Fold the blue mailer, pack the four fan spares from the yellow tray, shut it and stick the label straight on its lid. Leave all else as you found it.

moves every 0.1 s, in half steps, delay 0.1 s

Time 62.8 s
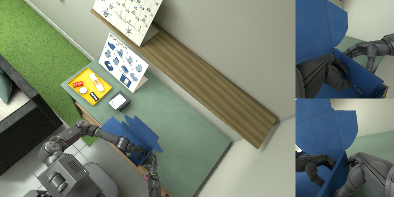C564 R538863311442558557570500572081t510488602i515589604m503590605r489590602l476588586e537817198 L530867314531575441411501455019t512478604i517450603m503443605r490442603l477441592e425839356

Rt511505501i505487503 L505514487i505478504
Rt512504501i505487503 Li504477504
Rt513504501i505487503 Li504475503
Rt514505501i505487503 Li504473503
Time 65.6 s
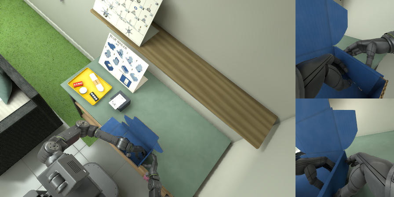C564 R539863311442558557571500571081t509489602i517588604m503590605r489590602l476588586e537817199 L530868314531575441411501455020t512478604i517447604m503443605r490442603l477441592e425840355

R480502502501504499500 L490508498500506500500
R479500503503504500500 L487510501
Ri504487503 L490512501500506500500
R486500505i503487503 L494512500i504472499
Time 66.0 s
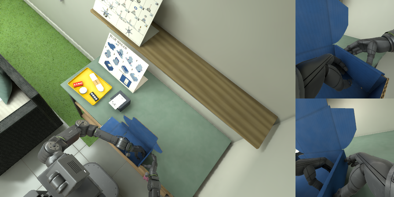C564 R538863310444558559572500569081t509489602i521588604m503590605r489590602l476588586e536817198 L529869314530575441410501456023t512478604i518441605m503443605r490442603l477441592e423840356

L499512499i504475499
R493502501i503489502 L500512497
R497502497 Li504479500l499500499
R499502496500500500500i502490502 Li504480500r499501499
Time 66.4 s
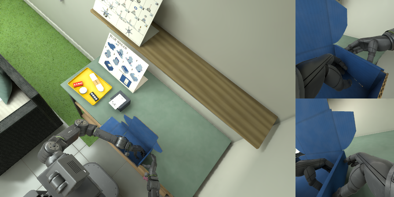C564 R538863310444557559572500569081t510491603i521585605m503590605r489590602l476588586e536817197 L528870315530575440409502458025t512478604i518438605m503443605r490442602l478441592e422840357

Rt504502500 Li504482500
Rt501502500 Li503484500
Rt504501500i500493501 Li503486500r498501500l498500500
R497500503t503501500i499494501 Li502487501
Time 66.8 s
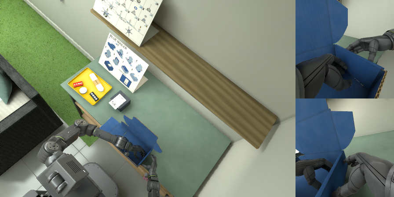C564 R538864309444557560573500569080t511493603i522582606m503590605r489590602l476588586e536816197 L528870315530575440409502458026t512478604i519436606m503443605r491443601l478441591e422840357

Rt504500500i498494501 Li502488501r498501501l498501501
R497500503i498495501 L502508496i502490501r498501501l498501501
R510492502500496500500t501501500i498497500e512484508 Li502491500l498500501
R527482500499494501500t505501500i498498500e517476509 Li502492500
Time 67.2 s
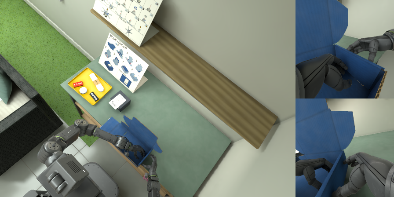C564 R538863310444557559572500569079t511492603i520579607m503590605r489590602l476588586e537816197 L528870315530575441409502458025t512478604i518437607m503443605r490444602l478442592e422840357

R545472508498498510500t503501500i498499500e518480514 Li501493500r498500501l497499500
R557468515498506521500t501498501i498508499 Li501495500
R561466525497514532500t499496501i499511498 Li501496500
R558470531495518539500i500509498 Li501497500
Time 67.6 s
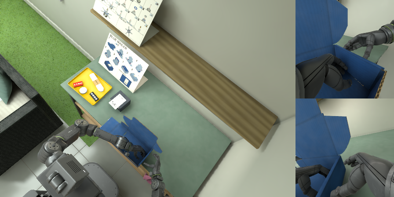C564 R545860311440554559572505569081t514492603i518582606m503590605r489590602l476588586e539813199 L528870315530575441409503458026t512478604i518437607m503443605r489444602l477442591e423840357

R539478543498514542500t501498500 Li501498500r498499501
R512488554502504541500t499499500 Li501500500l497498501
R484496560508492536500 Li501501500
R463500558510480526500 Li501502500r498498502
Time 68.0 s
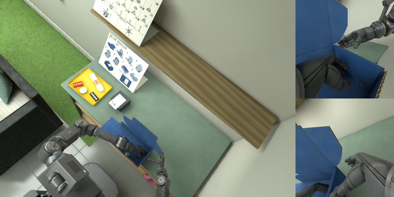C564 R550856318433540562573522565081t514489603i518589604m503590605r489590602l476588586e540817205 L528870315530575441409502458025t512478604i518438606m503443605r489444602l477443592e423840357

R454504550511476517500 Li501503500l496497500
R450506543508474512500 Li501503500
R460514531508480506500 Li500503499r499497502
R474520519508488500500
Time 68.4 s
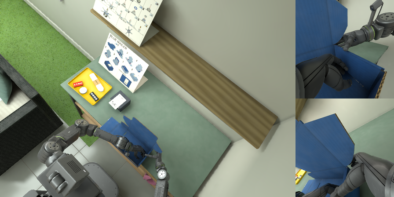C564 R543857326422530555562526574081t513489603i518589604m503590605r489590602l476588586e539826213 L528870315530575441409503458024t512478604i519441606m503443605r489444602l476442592e423840357

R488526508509494495500 Li499502499
R494526503507498493500 Li499501500r499496502
R500528500507500493500 Lr500496502
R500528500507500493500t495501500
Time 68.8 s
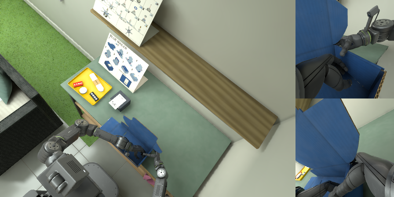C564 R541860327420529553559521578081t519488603i518589604m503590605r489590602l476588586e537831217 L528870315530575441409503458022t512478604i518443605m503443605r489444602l476441592e423840357

R499526499t491502501 Lr500496501
Rt489503501 Lr499496501l497500501
Rt486505502
Rt482507503
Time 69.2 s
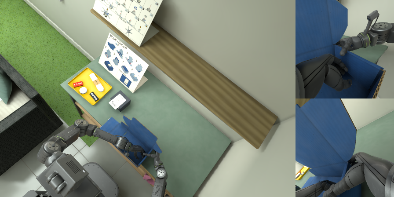C564 R541862327421529553559519578081t529485601i518589604m503590605r489590602l476588586e536833217 L528870315530575441409503458022t512478604i518443605m503443605r490443603l477440592e423840357

Rt479508503 Ll497501500
Rt477508502
R499506501503500500500t480509503i500496501m500496500r500496500l500497502 Lr499497500
R501490501498500504500t484513503i500490501m500490500r500490500l500493504 Ll497502500
R513476496493498504500t486516502i500487500m500488500r500489500l500491504e517474498
